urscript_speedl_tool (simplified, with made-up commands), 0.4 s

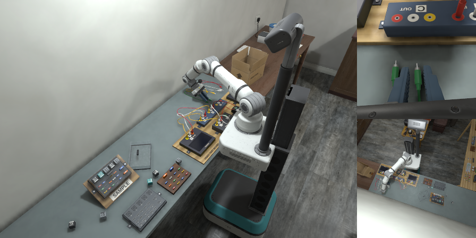R 174 1246 1565, 64 64 -42, -54 0 -84, 20. Base. Camera 1279, -3 68 73, 100 4 0

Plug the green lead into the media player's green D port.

speedl(in_tool([-0.030, 0.001, 0.025, 0.00, 0.00, 0.00]), a=5)
rq_move(209)
set_base([0.000, 0.000, 0.000])
